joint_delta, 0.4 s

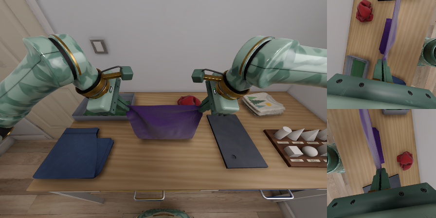R joints 108 49 -87 131 113 -95 20, 420 -135 320, 35 20 -92, 93 1 36, 2. L joints 78 42 -52 132 120 -125 31, 420 130 326, 35 -24 -90, -93 0 -36, 2. Torso joints 341. Base. Head 0 46. Camera 146 0 598, 70 0 -72, 0 -100 0

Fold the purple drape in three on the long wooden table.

R488508490539481506529499 L474509498540494500527499 B500500500
